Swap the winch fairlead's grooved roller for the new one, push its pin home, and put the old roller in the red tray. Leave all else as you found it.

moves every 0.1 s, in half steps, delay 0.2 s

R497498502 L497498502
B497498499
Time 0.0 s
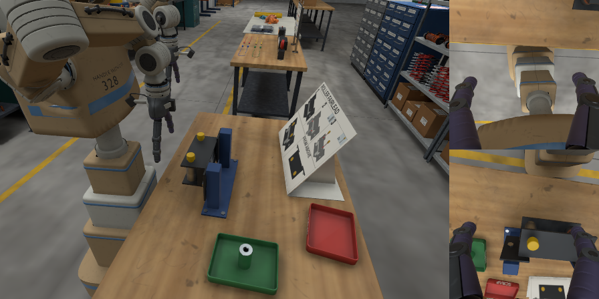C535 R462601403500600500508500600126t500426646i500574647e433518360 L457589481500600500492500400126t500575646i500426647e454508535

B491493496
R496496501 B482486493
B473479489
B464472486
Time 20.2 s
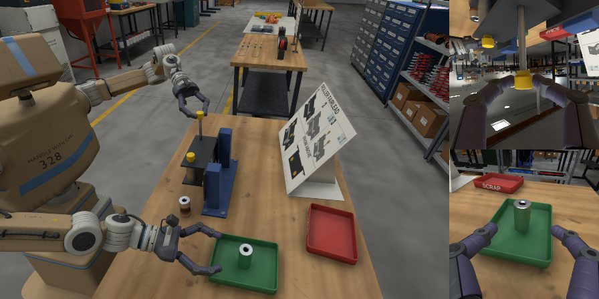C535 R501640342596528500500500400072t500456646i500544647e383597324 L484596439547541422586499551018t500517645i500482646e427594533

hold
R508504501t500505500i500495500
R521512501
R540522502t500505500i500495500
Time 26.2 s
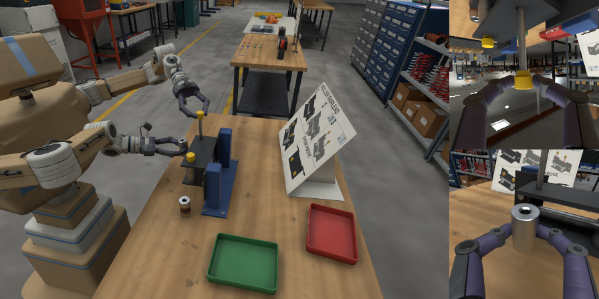C535 R468631440596517521522496402027t500478645i500522646e402597370 L485596439547541421586500551018t500517645i500482646e427594533

hold
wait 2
R498494497
R496494495
hold
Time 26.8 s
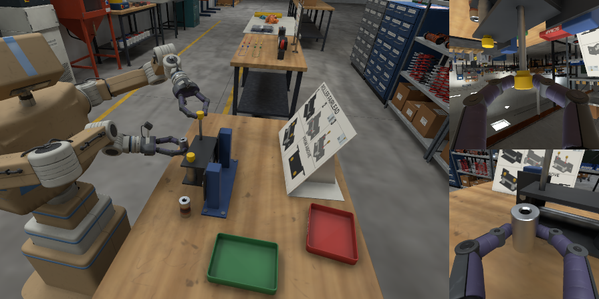C535 R468631440596517521522495403027t500478645i500522646e402597371 L485596439547541421586499551018t500517645i500482646e427594533

hold
hold
R503494500
R510494500
R513494497
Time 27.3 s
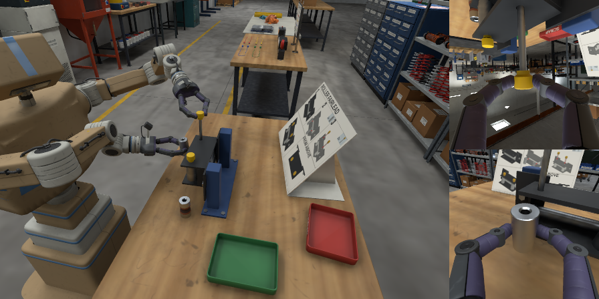C535 R468631440596517521522495403027t500478645i500522646e402597371 L485596439547541422586499551018t500517645i500482646e427594533

R512496496
R509498495
R508498497
R505498496501500502500
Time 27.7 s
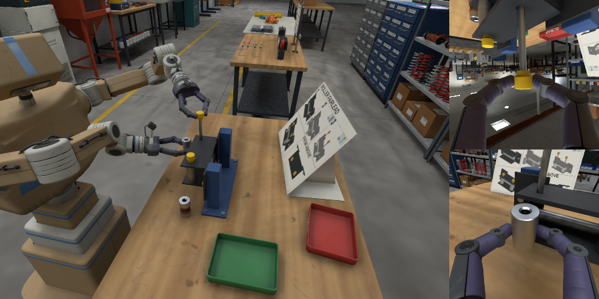C535 R472631440596517521522495403027t500478645i500522646e401595371 L485596439547541422586499551018t500517645i500482646e427594533

R502498496501500504500
R500498497501500504500
R500498497501500504500
R502496499502500506500
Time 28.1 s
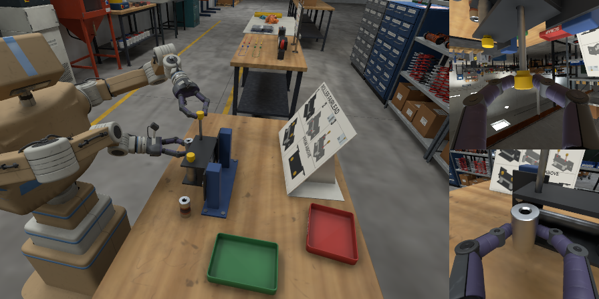C535 R473631439596519521522496403027t500478645i500522646e401594371 L485596439547541422586499551018t500517645i500482646e427594533

R505494496502500509500
R508494497503500510500
R509494495502500509500
R514494495501500507500
